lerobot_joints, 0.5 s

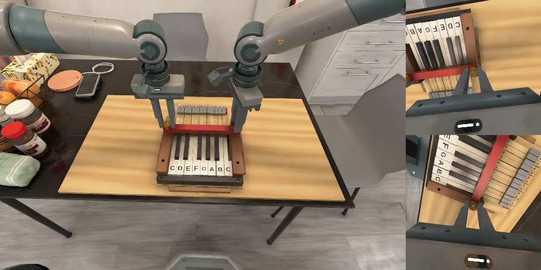R joints 117 21 -125 111 -73 60 153, 545 -88 104, 0 0 -100, 97 24 0, 25. L joints 101 33 -104 113 95 -79 -101, 544 132 105, 0 0 -100, -2 100 0, 25. Torso joints 596. Base. Head 2 51. Camera 132 3 565, 62 2 -78, 4 -100 0
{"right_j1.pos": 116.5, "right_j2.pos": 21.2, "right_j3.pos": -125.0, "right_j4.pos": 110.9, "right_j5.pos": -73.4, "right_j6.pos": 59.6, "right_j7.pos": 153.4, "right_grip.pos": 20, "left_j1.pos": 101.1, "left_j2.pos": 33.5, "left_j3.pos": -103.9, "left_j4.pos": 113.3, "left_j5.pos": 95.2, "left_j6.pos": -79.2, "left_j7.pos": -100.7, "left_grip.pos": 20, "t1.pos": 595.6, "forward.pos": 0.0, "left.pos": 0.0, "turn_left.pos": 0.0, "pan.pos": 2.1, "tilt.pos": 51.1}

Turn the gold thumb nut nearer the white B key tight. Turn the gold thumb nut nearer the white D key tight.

{"right_j1.pos": 116.6, "right_j2.pos": 21.2, "right_j3.pos": -124.9, "right_j4.pos": 110.9, "right_j5.pos": -73.2, "right_j6.pos": 59.5, "right_j7.pos": 153.6, "right_grip.pos": 0, "left_j1.pos": 100.9, "left_j2.pos": 33.4, "left_j3.pos": -103.8, "left_j4.pos": 113.4, "left_j5.pos": 94.9, "left_j6.pos": -79.2, "left_j7.pos": -105.0, "left_grip.pos": 0, "t1.pos": 595.6, "forward.pos": 0.0, "left.pos": 0.0, "turn_left.pos": 0.0, "pan.pos": 2.0, "tilt.pos": 51.1}
